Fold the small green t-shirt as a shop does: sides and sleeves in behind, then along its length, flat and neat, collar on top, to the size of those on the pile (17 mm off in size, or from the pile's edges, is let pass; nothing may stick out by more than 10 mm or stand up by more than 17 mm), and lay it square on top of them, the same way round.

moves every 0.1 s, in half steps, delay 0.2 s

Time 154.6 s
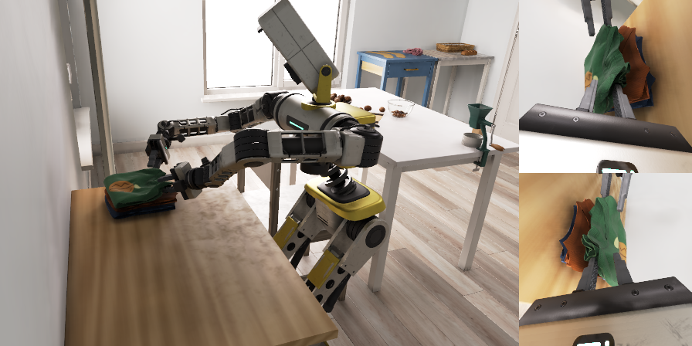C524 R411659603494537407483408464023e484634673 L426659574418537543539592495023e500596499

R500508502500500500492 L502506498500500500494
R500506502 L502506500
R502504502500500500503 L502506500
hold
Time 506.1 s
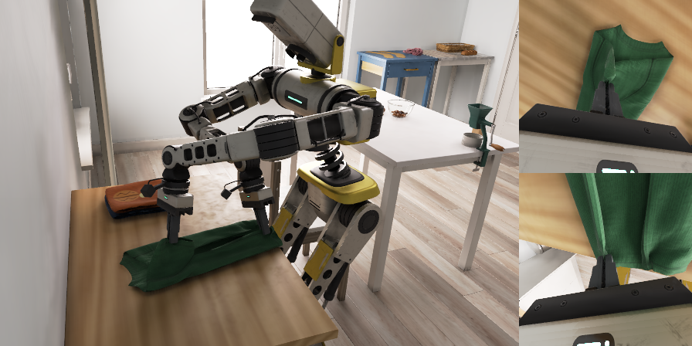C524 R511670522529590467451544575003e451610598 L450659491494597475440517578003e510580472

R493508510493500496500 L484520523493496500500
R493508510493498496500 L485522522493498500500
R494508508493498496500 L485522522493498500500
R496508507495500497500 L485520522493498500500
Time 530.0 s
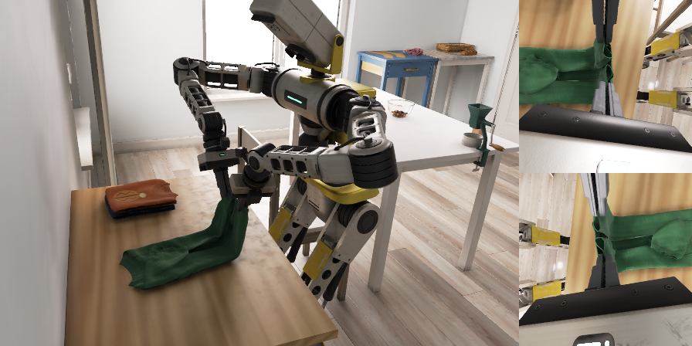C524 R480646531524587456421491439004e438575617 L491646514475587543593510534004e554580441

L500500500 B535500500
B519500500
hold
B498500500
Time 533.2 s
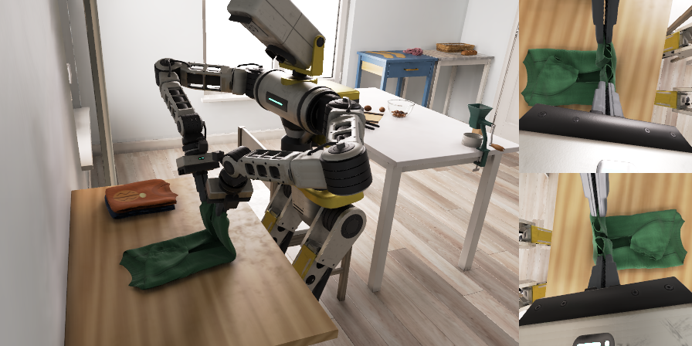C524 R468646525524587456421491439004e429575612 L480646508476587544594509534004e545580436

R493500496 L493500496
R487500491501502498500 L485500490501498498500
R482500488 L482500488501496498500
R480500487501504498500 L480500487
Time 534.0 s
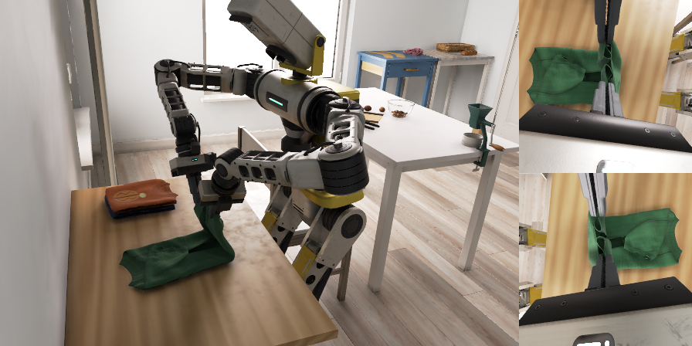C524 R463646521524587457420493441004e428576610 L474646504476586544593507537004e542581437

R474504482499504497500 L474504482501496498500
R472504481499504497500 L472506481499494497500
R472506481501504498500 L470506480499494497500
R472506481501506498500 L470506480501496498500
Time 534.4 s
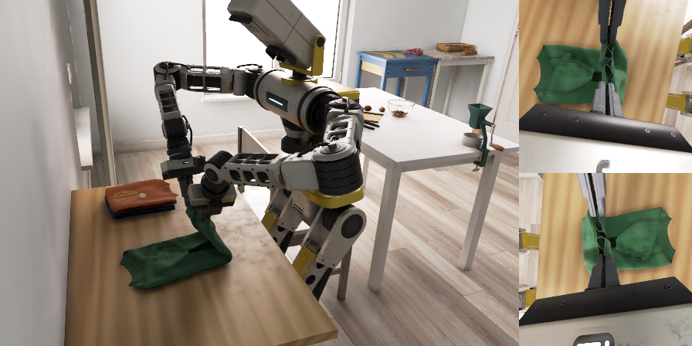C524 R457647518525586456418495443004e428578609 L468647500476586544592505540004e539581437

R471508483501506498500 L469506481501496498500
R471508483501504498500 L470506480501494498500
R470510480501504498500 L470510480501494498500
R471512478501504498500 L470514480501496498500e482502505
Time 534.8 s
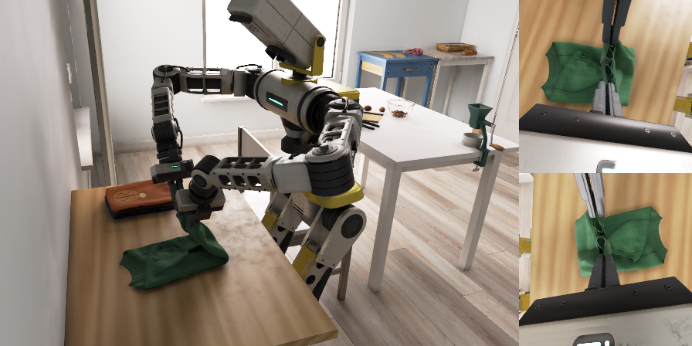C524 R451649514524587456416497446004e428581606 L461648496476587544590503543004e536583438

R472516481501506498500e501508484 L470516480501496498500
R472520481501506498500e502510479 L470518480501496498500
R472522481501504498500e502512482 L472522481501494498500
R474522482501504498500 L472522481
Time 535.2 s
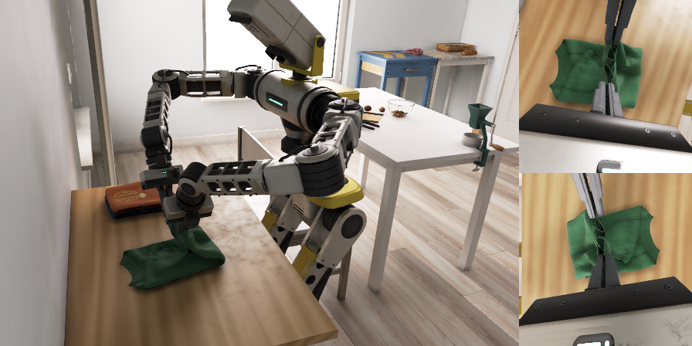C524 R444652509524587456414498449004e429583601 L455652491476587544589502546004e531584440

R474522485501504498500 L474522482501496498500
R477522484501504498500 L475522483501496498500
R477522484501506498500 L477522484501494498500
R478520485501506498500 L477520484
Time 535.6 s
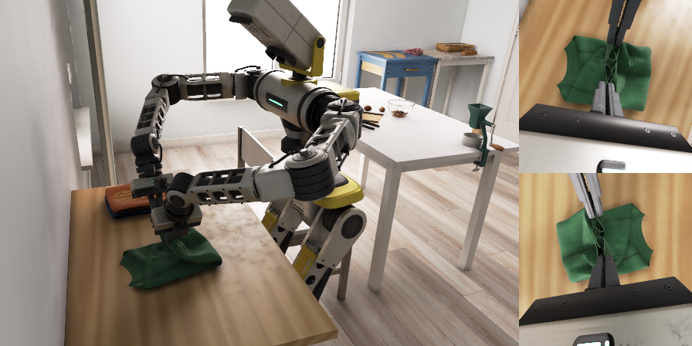C524 R438657505524587456413500451004e429587597 L449657487476586544587500549004e527588442

R480520487501504498500 L478522485499496497500
R482522488499504497500 L480522487499496497500
R482522488499504497500 L482520488501496498500
R483522489501504498500 L483520489501496498500
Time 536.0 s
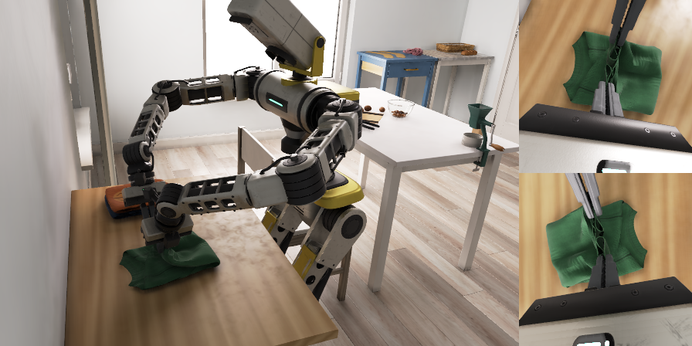C524 R434661502524587456411502454004e431591593 L444661484476587544586498552004e523591444

R487520491 L485520490501496498500
R488518492501504498500 L487520491501496498500
R488516492 L488518492
R490514493 L490514493500498500500
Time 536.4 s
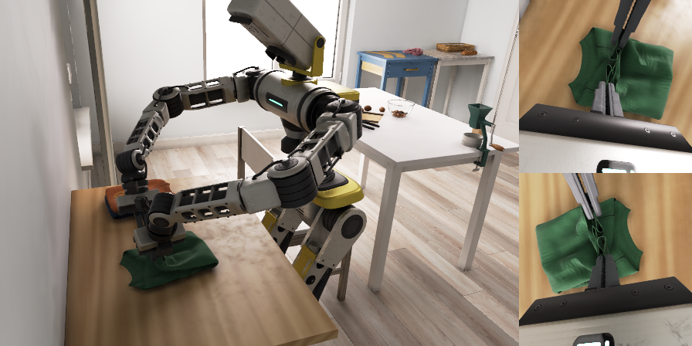C524 R430666500524587456410504457004e432595590 L440666482476587544584496554004e520594446

R493508496500502500500 L493508496500498500500
R498502499 L498502499
hold
hold
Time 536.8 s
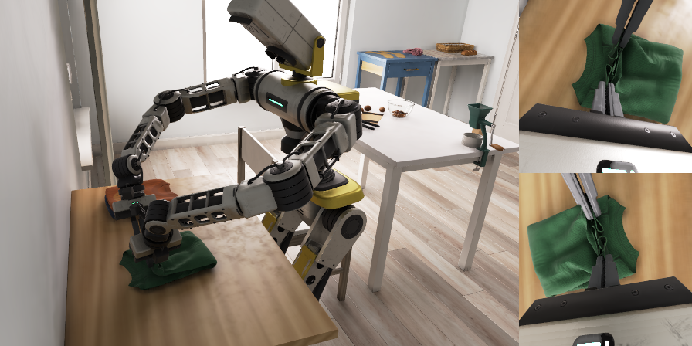C524 R429668499524586456409504458004e433596588 L439668480476587544584496555004e519595447

hold
hold
R498502499503502495500 L498502499502498497500
R497504498506502492500 L497504498504496491500
R495506497509504487500 L495506497507496486500
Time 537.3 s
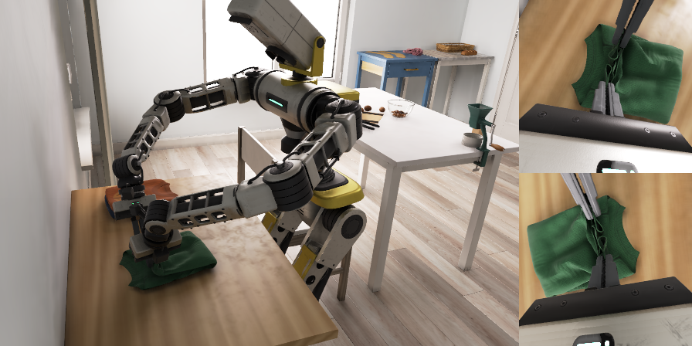C524 R429668499525587457409506459004e433597588 L439668480476587544583495555004e519595447

R492508497511506483500 L495508497510494482500
R493508496511508481500 L495508497511492481500
R495508497511508481500 L493508496509494480500
R497506498510506485500 L495506497507496483500
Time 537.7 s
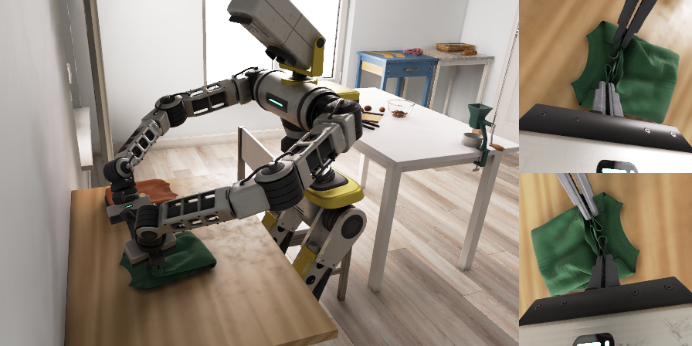C524 R427670498534586462409520464004e436599582 L438670479485586549579481558004e513597451

R497504498507504490500 L496504499505496489500
L498502499
hold
hold
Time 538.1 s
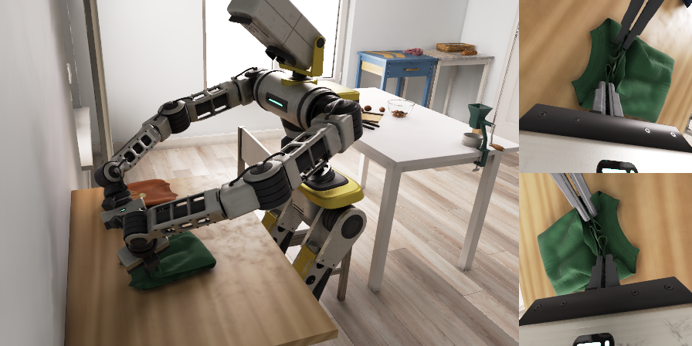C524 R427671498540585465410529468004e439601576 L437671479491585552575471559004e509599455

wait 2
R497500498 L497500498
R493502496500498500510 L493502496500500500510
R492502494499498502506 L490502493501502503506
R487502494497498505510 L490502493499504504515
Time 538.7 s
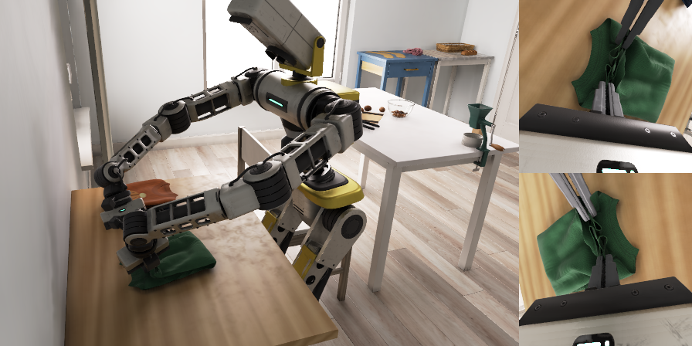C524 R426671497540585465410529467004e440602575 L436671479491585552575472559004e508599456

R487502494494494508500 L489502495496504509500
R487504494493492510513 L487502494494506513510
R486502493491492513500 L487502491493508514500
R485500490490492515500 L484502492493508514500
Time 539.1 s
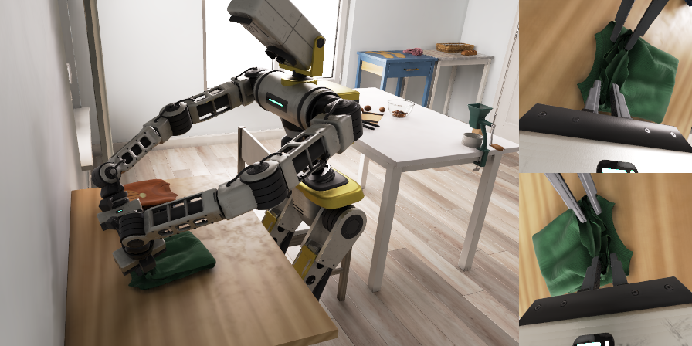C524 R424671496537585464410524463024e441602573 L434672477488585551578477557024e508600456

R482500490490494515500 L483500493492508516500
R482502490490494515500 L481500492492508516500
R482500490492492516500 L481500489492508516500
R483500489492492516500 L481502489492506516500
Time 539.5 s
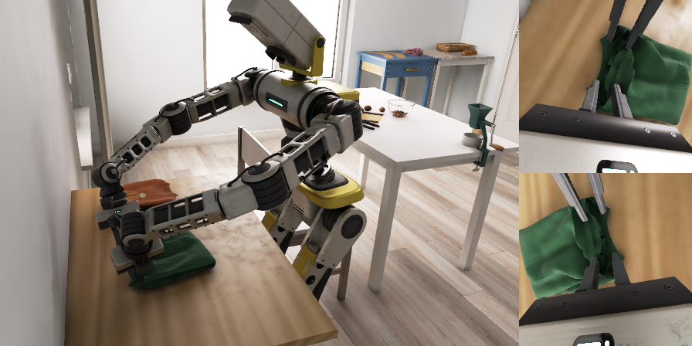C524 R420672494530586459410511457024e440602575 L430672476481586547584489553024e508600456

R482498488493494514500 L482500490493506514500
R482496490493496510500 L484494492495504511500
R488484492496498507500 L487484494496502507500
R493476496497500505500 L492476494497500505500
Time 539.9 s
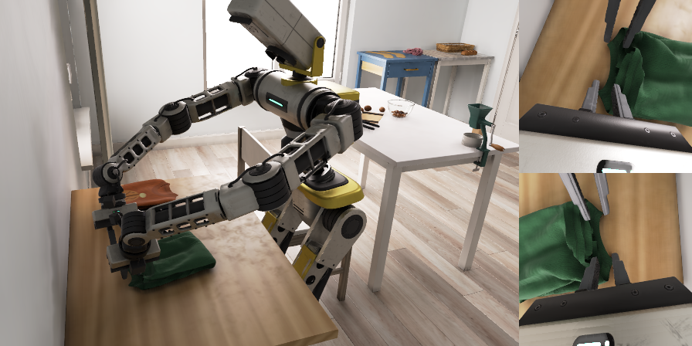C524 R416672492523587456412498452024e440601574 L426672473474587543587502549024e508600456

R496482499 L497482498
hold
hold
hold
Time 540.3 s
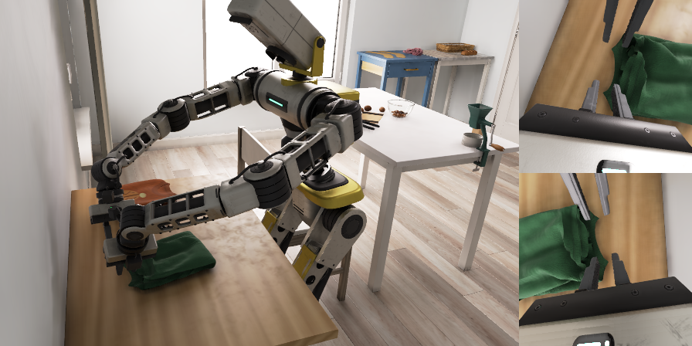C524 R415668491520586454413494452024e438599576 L425668473471586541587506549024e509598455

R498498506502508494500 L503498499501492496500
R497494512502516489500 L504494498500484490497
R494492515502520487500 L505492496501480488500e498478496
R494494515503522485500 L507492497501478488500
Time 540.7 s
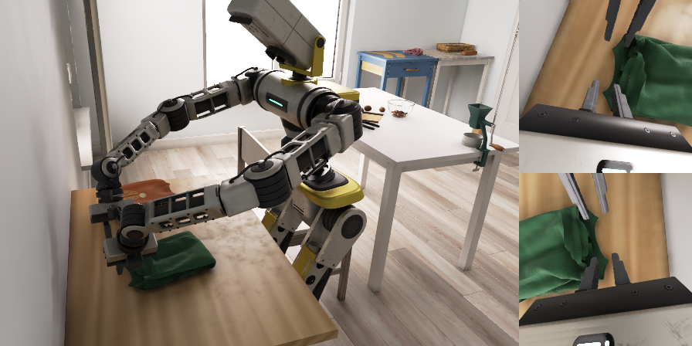C524 R414667492521586453410499457024e438599578 L425667472472587540584502554021e509597454

R494494515501522484500 L505492496500476486500
R494494515501524484500 L506492499500476486496
R494494515502524482500 L506492499500474486500
R494494515502526482500 L508492498500474486497
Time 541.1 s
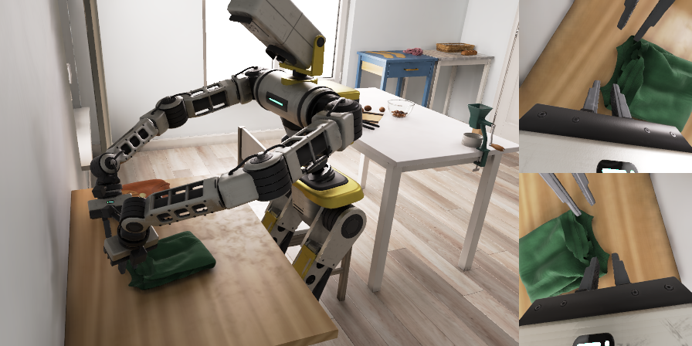C524 R413666496523584451404510473024e435599582 L426666472474590535573494568017e509592453

R495496514502526482500 L508494498500472486500
R495498514503526481503 L510496500500472483500
R497498512503528481500 L508496498500472483500
R498500511503528481500 L509498501500470486496
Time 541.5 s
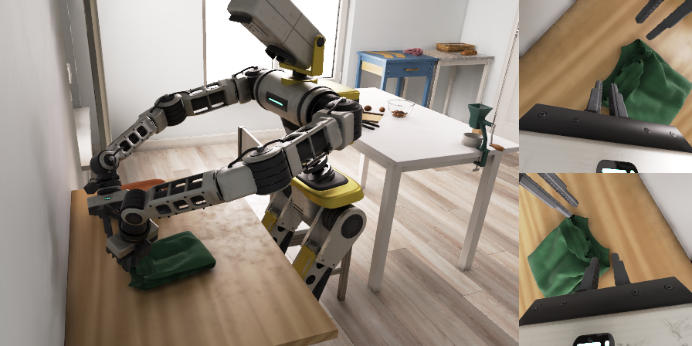C524 R412665499524582448403524493026e434598587 L428664471478593530556487582014e508589453

R501500513505526479500 L511500502499468487500
R505502513506528477500 L512502501499468487500
R510502514504528476500 L513502502499468487500
R512502515504528476500 L515500503499466487500
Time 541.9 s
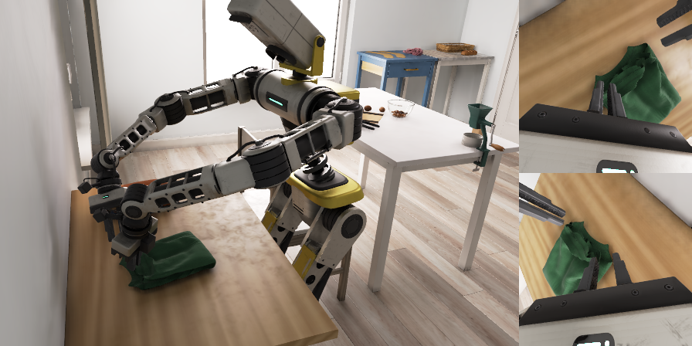C524 R412665501526580445409540515027e433599591 L431664472482595525533482593009e508586453

R514502515506526477500 L517502504499466487500
R515504513506526477503 L514502505498468489503
R515504513506526477500 L515502503496468488503
R515504513506526477500e495494521 L514502505499468487490
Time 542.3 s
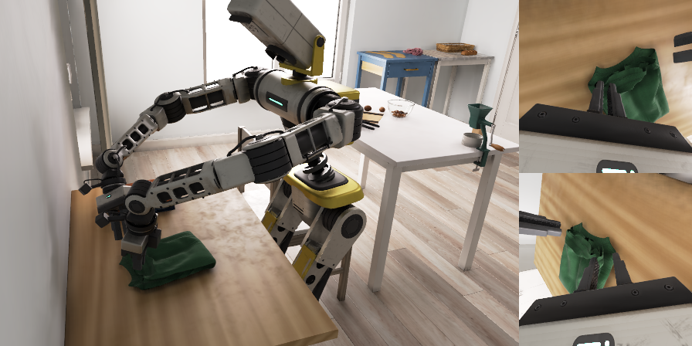C524 R415666505528577442423554534029e432599596 L434665472485597519507481598010e508583453

R512504511505526479500e497496519 L512502503499468487500
R510504507505524479500e498496513 L512504503498470489500
R508506506503522481500e499500512 L508504503500472490500
R506506502504522483500 L506504502500476490500
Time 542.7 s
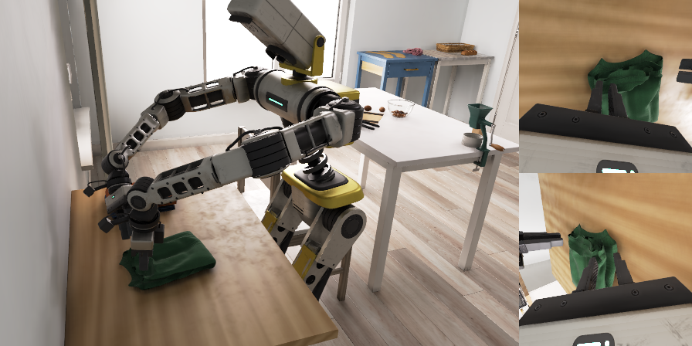C524 R418667507529574440441564550030e431598600 L437665473490598515482484597000e507581454

R508508496503516485500 L504504501497480493500
R507508490502510489500 L504506501498486496500
R510510485501508491500 L503506499499488497500
R508512484502508494500 L503506499499490497500
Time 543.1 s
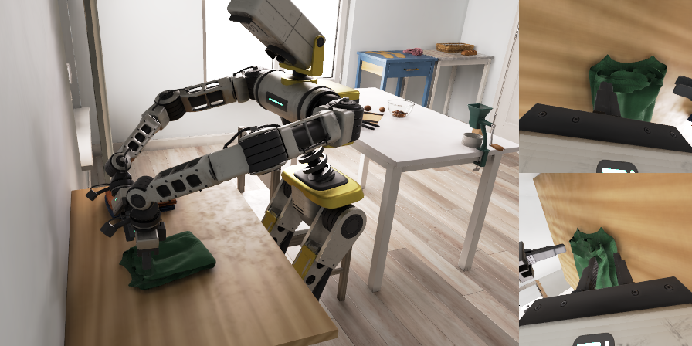C524 R420668506529572438456568558030e431599600 L438666473493599512466486593000e506580455

R504508491501504496500 L502504501500494500500
L502502501500498500500
R500500500500500500500
hold
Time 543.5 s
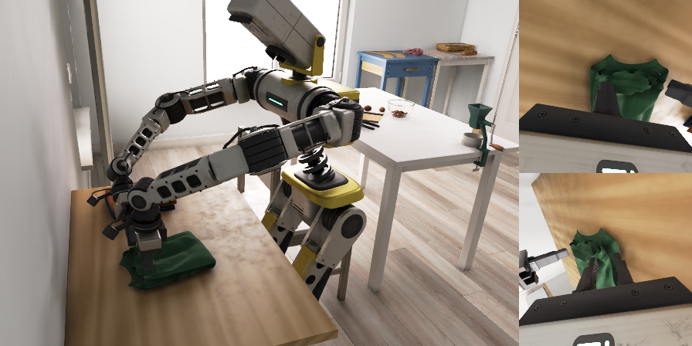C524 R421670504530572437460569560030e432601598 L438667474493599512461486591000e506580455

hold
L498504499
R500500500500500500495 L498508499
R503500495 L499512502
R506500492500500500490 L499516502
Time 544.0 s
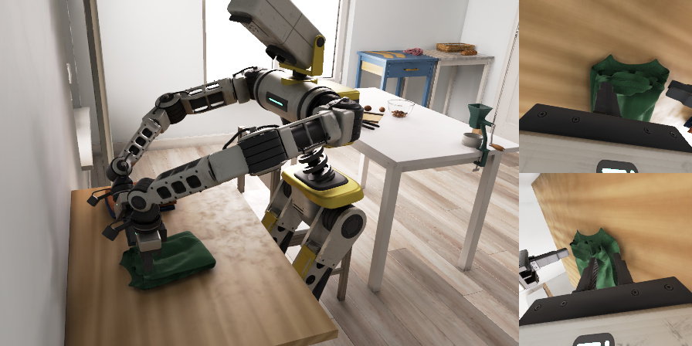C524 R421670504530572437460569560030e432601598 L438668473493599512461486591000e505581455

R507502490 L498520499
R504504491500500500495 L498522499
R503504492 L499520502
R504502493500500500495 L499518502
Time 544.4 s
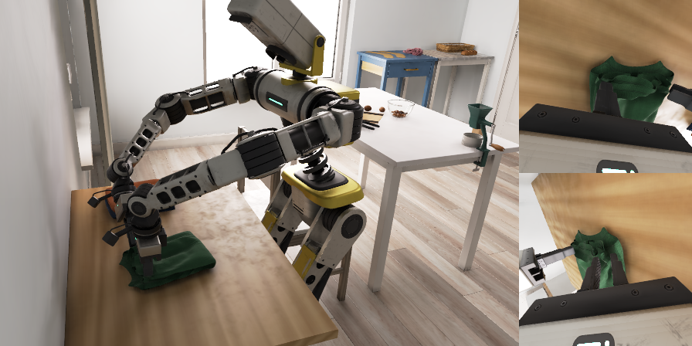C524 R422670502530572437460569560015e432601597 L438672473493599512461486591000e504584456

R506502492 L499514502
R506504492500500500497 L498508499
R504504493 L498504499
R502502497500500500505
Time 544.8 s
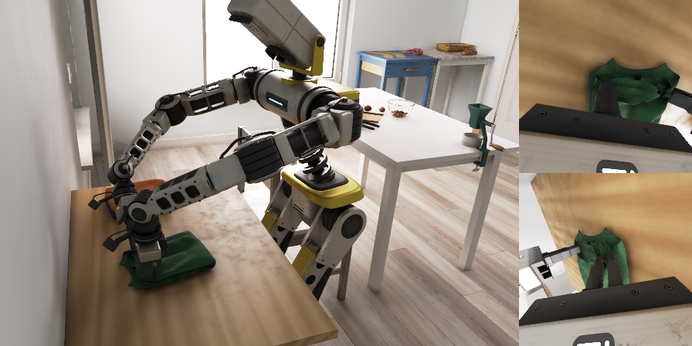C524 R423671500530572437460569560003e433601595 L438675474493599512461486591000e504586457

R501500498
R501500498500500500495
hold
hold
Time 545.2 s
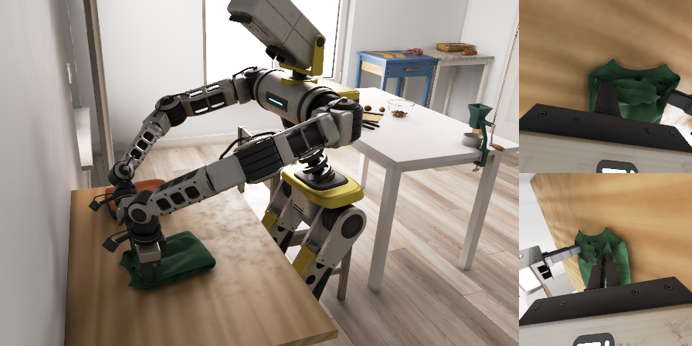C524 R424671500530572437460569560004e433602595 L437675474493599512461486591000e504586457

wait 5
R499500502
R495502504498502499500
R492502504495502497500
R491502506495502497500
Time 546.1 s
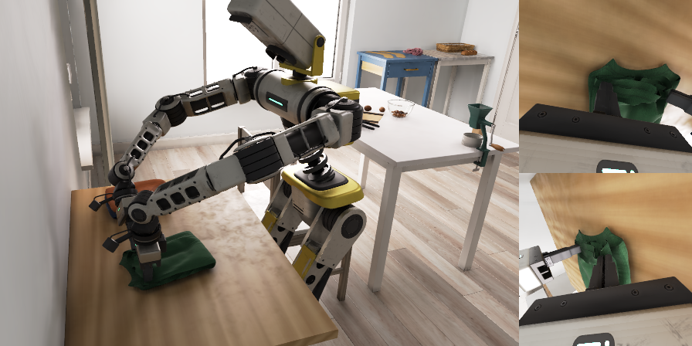C524 R423671500530571437461570560002e433602595 L437675474493599512461486591000e504586457

R493502507493502496500
R490500508493502496500
R490502508495502494500
R491502506495502494500
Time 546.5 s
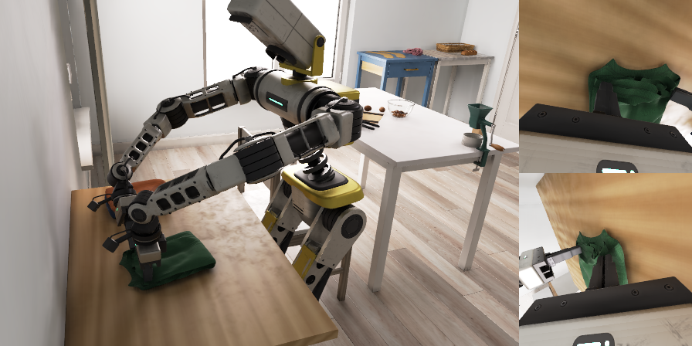C524 R421672502531567433464574557002e433605597 L437675474493599512461486591000e504586457

R495502504
R496500502498500499500
R497500501498500499500
hold
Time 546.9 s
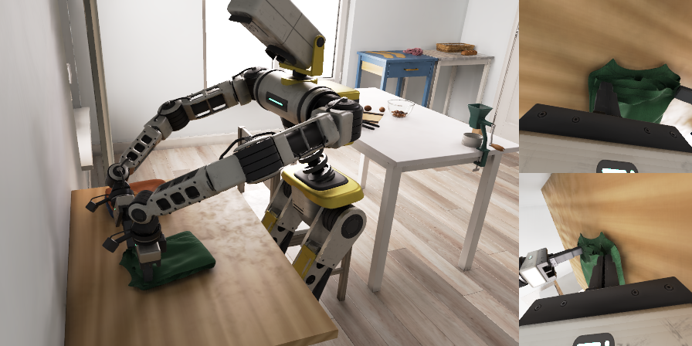C524 R420672503532565431466576555002e434607598 L437675474493599512461486591000e504586457

R500500500
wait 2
L500498500
hold
L500498500
R497500501 L498498499
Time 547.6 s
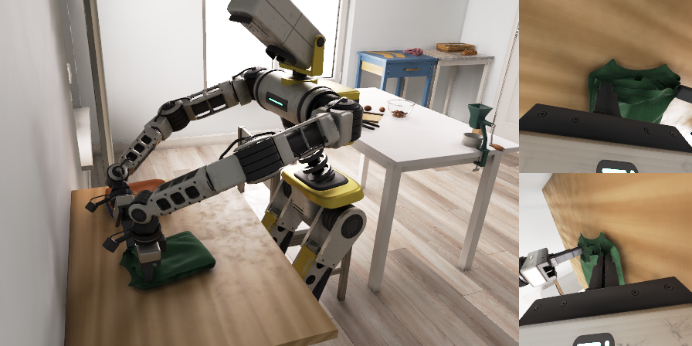C524 R420672503532564431467576555002e434607598 L437675474493599512461486591000e504586457

R496502499 L497500498
R496502499 L495500497
R494502501 L493500496
R493500500 L493500496
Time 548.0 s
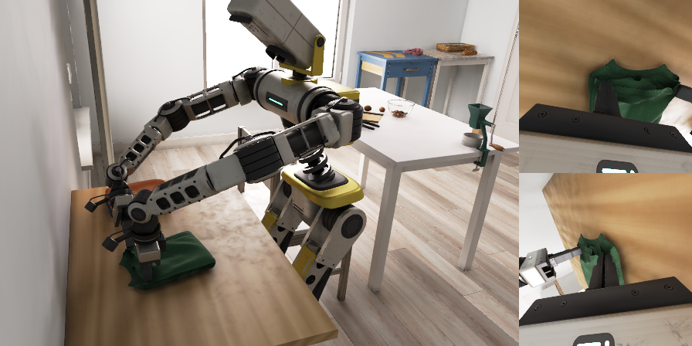C524 R419672503532564431467576555002e434607597 L437675473493599512461486591000e503586457

R494502498 L495502497
R496502499 L495500497
R496502499
L497500501
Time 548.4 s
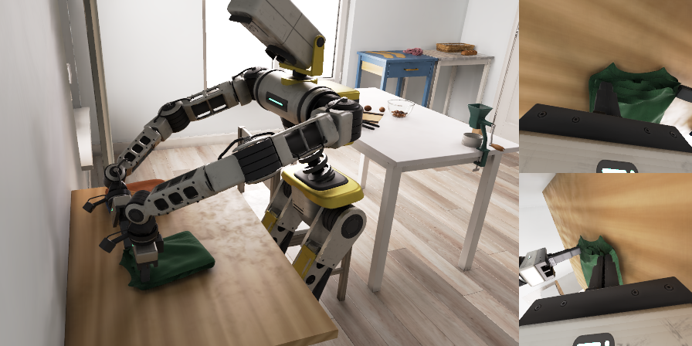C524 R418672503532564431467576555002e435608597 L436675472493599512461486591000e503587458

hold
hold
hold
L498500499
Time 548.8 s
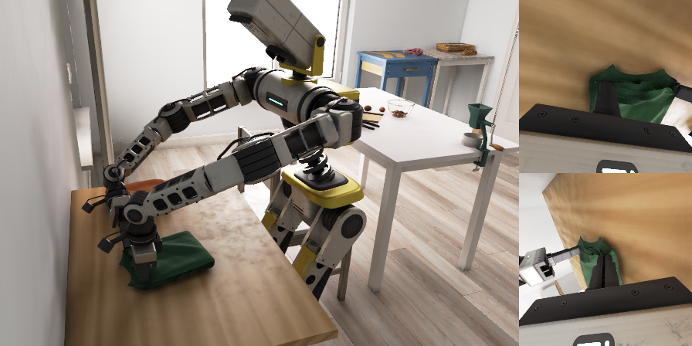C524 R417672502532564431467576555002e435608596 L435675472493599512461486591000e502587458

L497500498
R501500498 L497500498
R501498498500500500510 L496500495
R501496498500500500508
R499496502500500500511 L498500499
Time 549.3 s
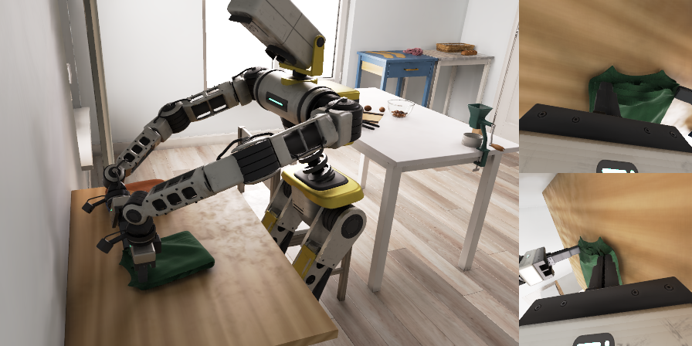C524 R417672502532564431467576555004e435608596 L435675472493599512461486591000e502587459

R494498508 L498502499
R492498516 L498504499
R489496519
R490492518 L500502500
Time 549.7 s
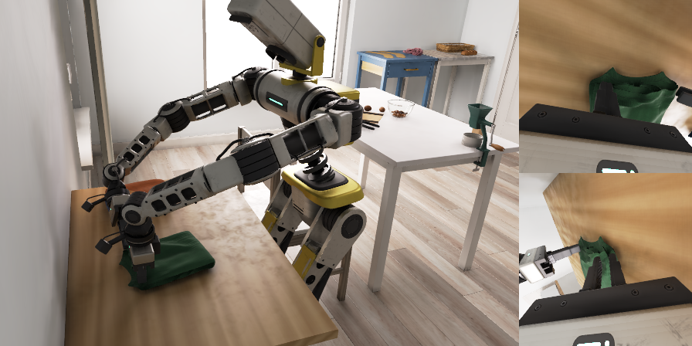C524 R416672504532564431467576555015e434607598 L434675471493599512461486591000e502588459

R495484511503500502500
R501478503508500503495
R504474498509500504500
R503474495511500505500
